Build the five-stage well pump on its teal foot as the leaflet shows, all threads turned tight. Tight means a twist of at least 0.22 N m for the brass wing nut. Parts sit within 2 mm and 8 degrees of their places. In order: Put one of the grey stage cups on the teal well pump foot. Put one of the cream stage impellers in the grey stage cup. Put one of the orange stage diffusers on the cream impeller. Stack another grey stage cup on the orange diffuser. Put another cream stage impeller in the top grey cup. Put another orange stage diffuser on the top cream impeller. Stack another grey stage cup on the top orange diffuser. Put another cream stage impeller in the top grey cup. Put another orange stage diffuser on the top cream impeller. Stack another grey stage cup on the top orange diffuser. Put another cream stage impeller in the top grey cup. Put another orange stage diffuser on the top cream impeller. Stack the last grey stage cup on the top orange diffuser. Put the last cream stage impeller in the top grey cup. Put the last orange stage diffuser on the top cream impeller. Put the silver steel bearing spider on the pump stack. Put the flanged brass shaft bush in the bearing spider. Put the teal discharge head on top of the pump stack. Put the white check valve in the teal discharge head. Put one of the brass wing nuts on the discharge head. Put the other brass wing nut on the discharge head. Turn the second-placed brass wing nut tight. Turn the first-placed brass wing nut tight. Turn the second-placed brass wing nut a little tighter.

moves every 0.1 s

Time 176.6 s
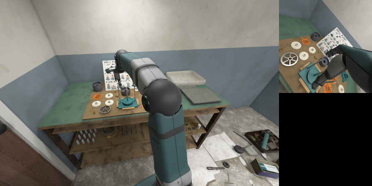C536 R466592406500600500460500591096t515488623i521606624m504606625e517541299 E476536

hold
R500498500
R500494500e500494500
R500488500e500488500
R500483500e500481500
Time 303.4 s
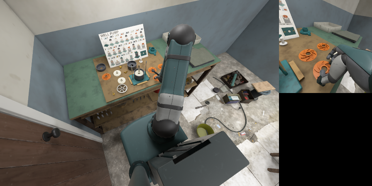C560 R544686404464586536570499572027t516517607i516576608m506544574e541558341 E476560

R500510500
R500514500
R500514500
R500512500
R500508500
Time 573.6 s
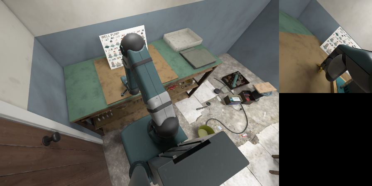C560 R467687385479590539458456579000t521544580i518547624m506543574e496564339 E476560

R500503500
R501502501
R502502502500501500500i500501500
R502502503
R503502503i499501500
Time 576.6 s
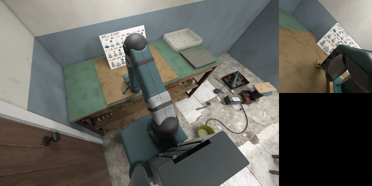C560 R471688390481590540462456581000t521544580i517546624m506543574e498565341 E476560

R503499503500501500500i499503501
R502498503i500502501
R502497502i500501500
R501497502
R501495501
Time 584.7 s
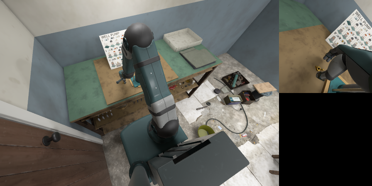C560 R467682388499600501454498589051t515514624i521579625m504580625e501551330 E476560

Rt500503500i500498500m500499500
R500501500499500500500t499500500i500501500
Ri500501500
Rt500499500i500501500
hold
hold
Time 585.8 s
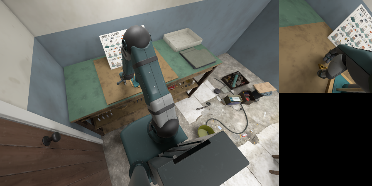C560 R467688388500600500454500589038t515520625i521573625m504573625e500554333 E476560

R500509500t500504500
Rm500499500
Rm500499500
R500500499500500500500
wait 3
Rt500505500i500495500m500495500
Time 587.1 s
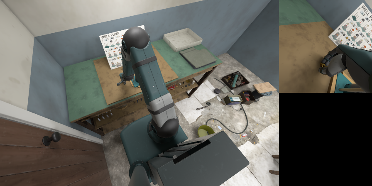C560 R467690388500600500454500589015t516531625i521562625m504561625e499556334 E476560

Rt500505500i500495500m500495500
Rt500505500i500495500m500495500
Rt499505500i500495500m500494500
Rt499500500i500494500m500500499
Rt500504499i500498499m500498499
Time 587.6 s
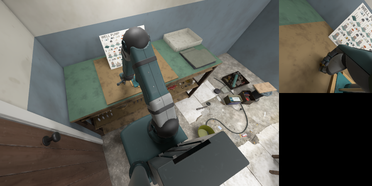C560 R467690388500600500454500589009t516533625i521556626m504558626e499556334 E476560

Rt500509497i500497498m500497498
Rt501511497
Rt500508498
hold
hold
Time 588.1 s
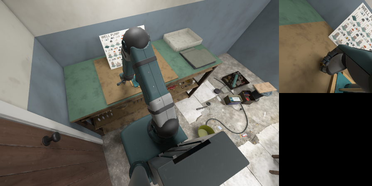C560 R467690388500600500454500589007t516535625i521556625m504558626e499556334 E476560

Rt500503499i500499499m500498499
Rt500500499i500501500m500499500
Rt500498500i500503500m500502500
Rt500496500i500504500m500505500
Rt500496500i500505500m500505500
Rm500504500
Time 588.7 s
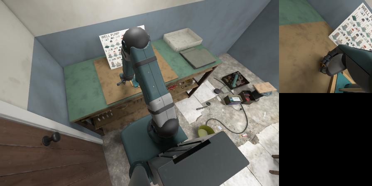C560 R467690388500600500454500589015t516531625i521560625m504562626e499556334 E476560

hold
Rt499500500
Ri500501500m500500499
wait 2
R501501500
hold
R500501500
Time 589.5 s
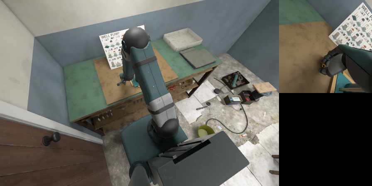C560 R467690388500600500454500589018t515530625i521563625m504564625e499556334 E476560

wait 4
Rt500506500i500496501m500496501
hold
Ri500495500m500495500
R500501501t500507499i500493499m500494499
Rt500502499i500493499m500496499
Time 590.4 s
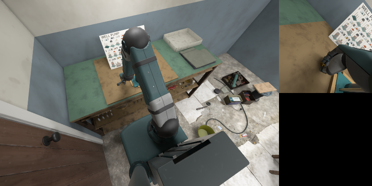C560 R467690388500600500454500589010t515534625i521558626m504559626e499556334 E476560

Rm500499500
Rt501506498i499499499m501499499
Rt501511497i499498498m501497498
hold
Rt500509498m500497499
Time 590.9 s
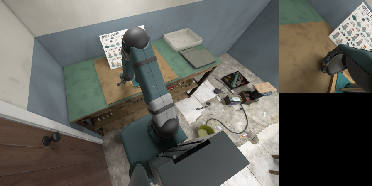C560 R467690388500600500454500589007t515535624i521556625m504559625e499556334 E476560

Rt500507498
Ri500498500
Rt500506499
R500496500
R500488500t500506498i500497499
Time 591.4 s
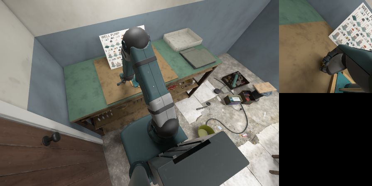C560 R467690388500600500454500589007t515536625i521556625m504559626e499556334 E476560

R501476500t500507498m500496498
R502462501t500506498
R505453501500501500500
R508449500500502500500
R511447501500502500500
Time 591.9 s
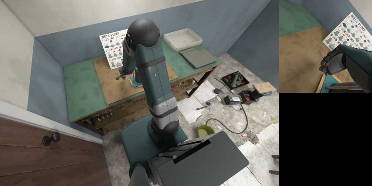C560 R469671388500600500455500589007t515536625i521556625m504559625e506543322 E476560

R513446501500503500500t500507498
R514446501500503500500
R515446501500503500500t500508497i499496498
R521452502499504500500
R531463503499507500500i500496499
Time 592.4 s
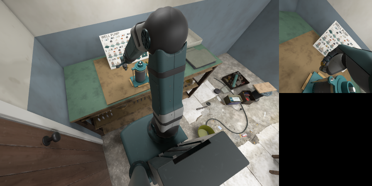C560 R476643389500600500461499592006t515536624i521556625m504559625e517531304 E476560

R533479504500507500500t500508498m501495498
R526493503500505500500
R516501502499503499500t499506498i499497499m500496498
R510502502
R506502501500501500500
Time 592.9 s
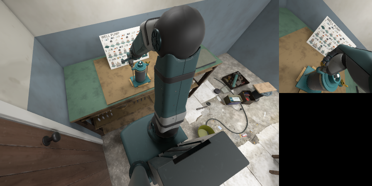C560 R487639390500600500468500595007t515535624i521555625m504559625e521529299 E476560

Rt500506499i500498500
Ri500498499m501497499
R501500501
Rt500506498
R501500500500500500500
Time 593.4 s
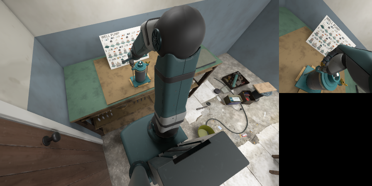C560 R488639390500600500469500595007t515535625i521556625m504559626e521529300 E476560

hold
hold
hold
R499503499
R499507499
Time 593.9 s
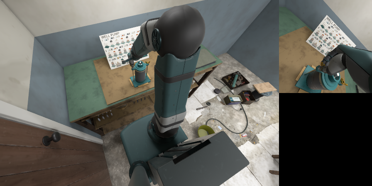C560 R488640390500600500469500595007t515535624i521556625m504559626e521529300 E476560

R499510499
R500509499
R500507499
R500505500
hold
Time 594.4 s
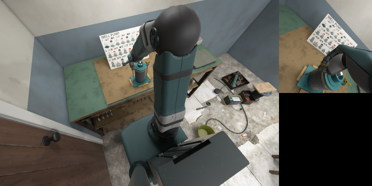C560 R488643390500600500469500595007t515535624i521555625m504559625e521530302 E476560

hold
R500502499t500507498m500496498
Rt500508498m500495498
Ri500497499
hold
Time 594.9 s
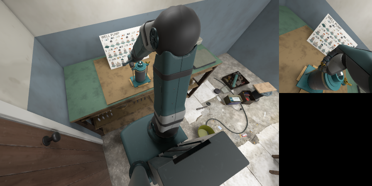C560 R488643390500600500469500595006t515536624i521555625m504559625e520530302 E476560

Rt500506498i500498499m500497499
Rt500502500i500499500m500499500
Rt500499500i500501500m500501500
Rt500497500i500503500m500503500
Rt500494500i500505500m500504500
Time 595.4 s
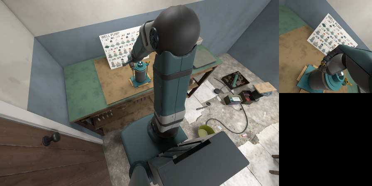C560 R488644389500600500469500595011t515534625i521558625m504562625e520530302 E476560

Rt500488500i500514500m500512500
Rt500490500i499515500m501512499
Rt500494500i500509500m500506500
Ri500502500m501500500
Rm500498500
